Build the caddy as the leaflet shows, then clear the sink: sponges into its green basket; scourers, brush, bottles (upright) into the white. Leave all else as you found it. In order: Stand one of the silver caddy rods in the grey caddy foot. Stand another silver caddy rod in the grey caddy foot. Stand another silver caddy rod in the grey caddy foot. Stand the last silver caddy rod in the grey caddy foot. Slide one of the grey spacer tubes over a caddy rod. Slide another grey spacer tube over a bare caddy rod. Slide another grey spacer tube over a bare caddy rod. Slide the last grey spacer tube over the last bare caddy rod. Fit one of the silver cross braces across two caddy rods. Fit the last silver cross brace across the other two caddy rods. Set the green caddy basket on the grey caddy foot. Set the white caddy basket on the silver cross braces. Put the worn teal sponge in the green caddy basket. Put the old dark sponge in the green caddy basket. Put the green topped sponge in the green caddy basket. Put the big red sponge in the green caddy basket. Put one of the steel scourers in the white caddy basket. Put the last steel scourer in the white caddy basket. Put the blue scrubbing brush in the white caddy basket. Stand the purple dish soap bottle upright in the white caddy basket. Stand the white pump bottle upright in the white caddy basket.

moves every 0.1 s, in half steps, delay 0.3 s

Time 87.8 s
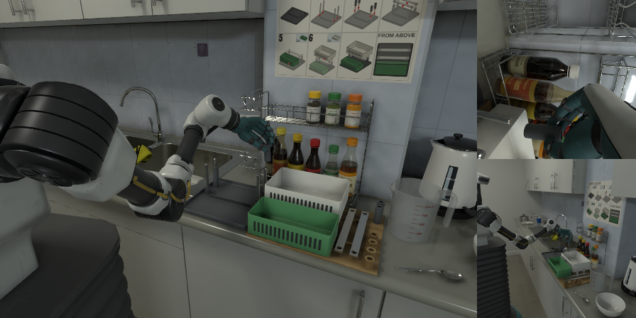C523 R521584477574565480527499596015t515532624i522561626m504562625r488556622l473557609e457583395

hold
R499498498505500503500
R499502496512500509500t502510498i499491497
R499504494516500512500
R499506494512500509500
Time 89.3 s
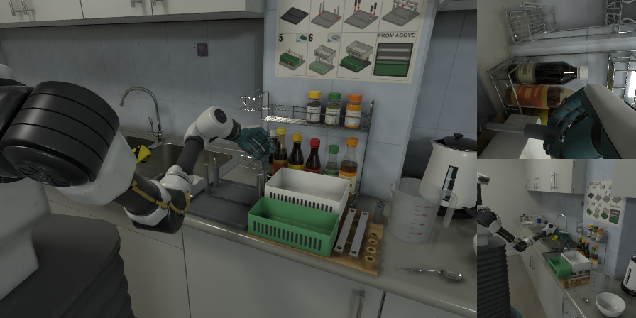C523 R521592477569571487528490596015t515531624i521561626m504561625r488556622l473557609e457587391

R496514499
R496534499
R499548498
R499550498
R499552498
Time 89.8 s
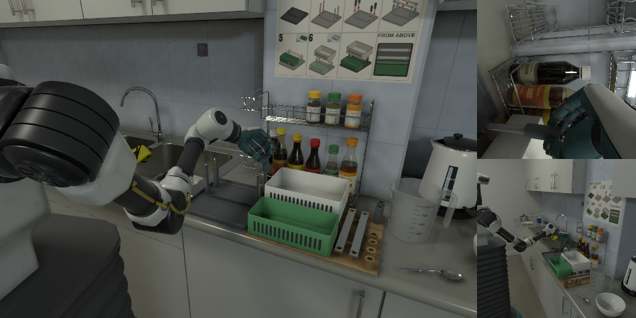C523 R521594477569571487528490596015t515531624i521561626m504561625r488556622l472557609e457587390

R498548500
R496536499
R497522497
R499510498
hold
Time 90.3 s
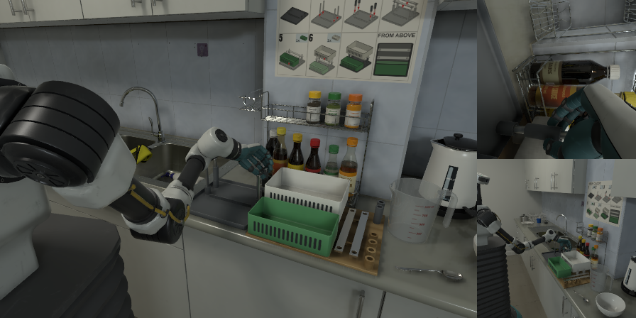C523 R521608477569571487528490596015t515531624i521561626m504561625r488556622l473557609e457590387

hold
hold
hold
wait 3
Rt501505499i500496499m500499500
Rt499500500i500499500m500499500
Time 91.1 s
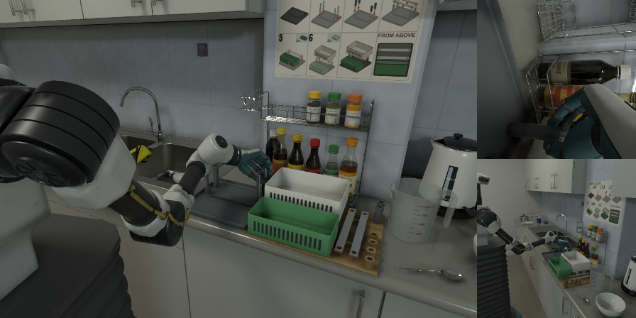C523 R521612477569571487528490596015t515531624i521560626m504561625r488556622l472557609e457591386

Rt500498500i500502500m500502500r500502500l500502500
R499498498t500496500i500504500m500504500r500505500l500505500
Rt501493500i500509500m500508500r500509500l500512500
Rt501495500i500508499m500506500r500509500
Ri500504499r500509500l500508500
Rl500504500
Rt500501500
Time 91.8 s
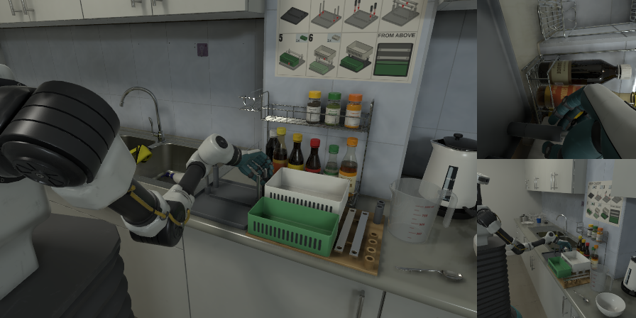C523 R521612477569571487528490596027t515525625i521567626m504567625r488562621l472565610e457591386

hold
R498482500
R498458500
R501434496
R504420493
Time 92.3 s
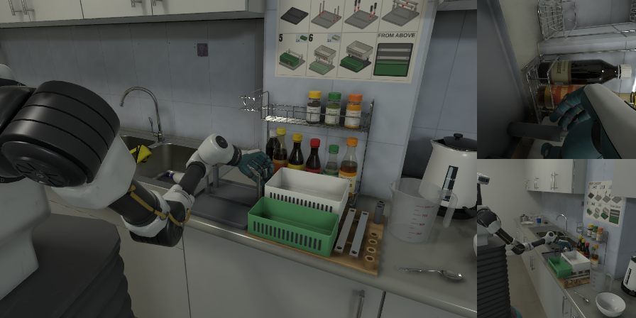C523 R521612477569571487528490596029t515525625i521569625m504569625r488569621l472571610e457591386

R526422479499498504500
R558440456498492508500
R581458443498486510500
R589472445496480507500
R587480455493474504500
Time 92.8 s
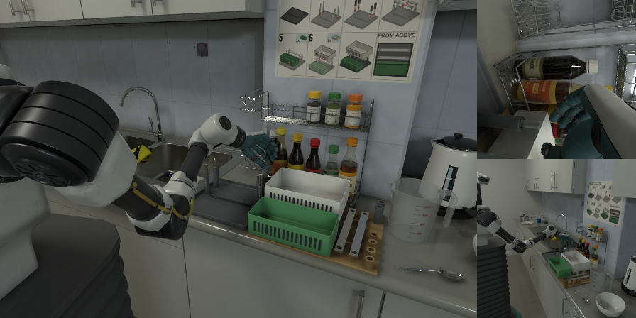C523 R525595474568573488527491596029t515525625i521569625m504569625r488569621l472571610e460589388

R583486462491472502500
R578490465492470500500
R580494468494466499500
R580500468494466499500
R583508464496468499500
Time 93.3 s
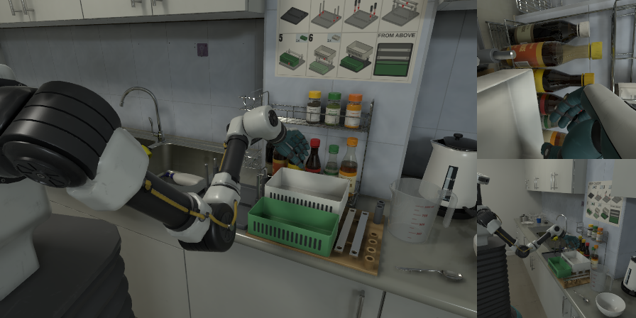C523 R549590462566575498505498600029t515525625i521569625m504569625r488569621l472571610e484589377

R584514460500470498500
R583520456502472499500
R582526450507476498500
R581532445512480495500
R577542436512486493500
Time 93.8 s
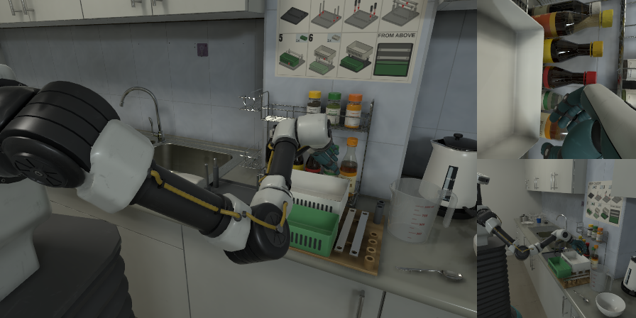C523 R572592453565574515476502597029t515525625i521569625m504569625r488569621l472571610e507581361

R569548434513490491500
R554550447513494491500
R534544471
R514530491502500499500
R502510500
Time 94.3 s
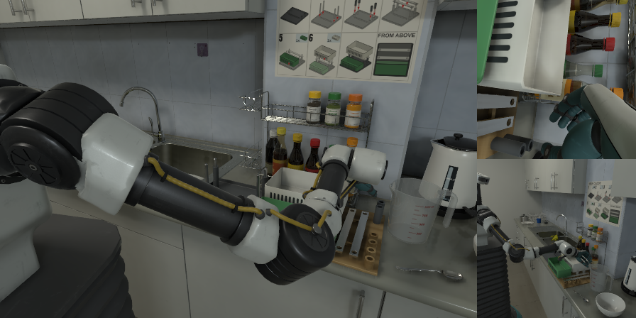C523 R593604438567568531461495592029t515525625i521569625m504569625r488569621l472571610e520571342

R496500501
hold
hold
hold
R505514503
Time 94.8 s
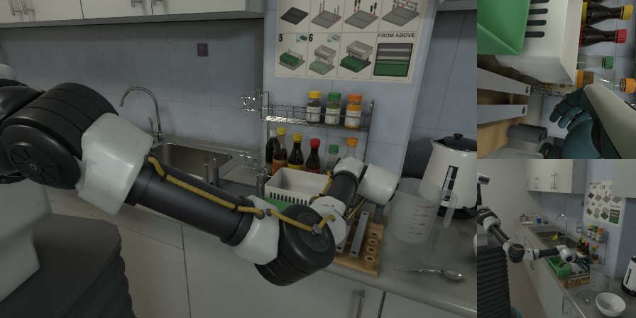C523 R597609437567566533461493592029t515525625i521569625m504569625r488569621l472571610e520571341

R512532509500500498500
R512536511
R508530508
R503516503
hold
hold
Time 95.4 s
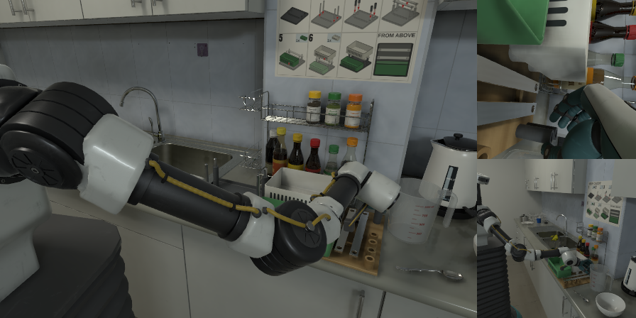C523 R600615438568565533461494592029t515525625i521569625m504569625r488569621l472571610e518572348

hold
hold
hold
R494494499
hold
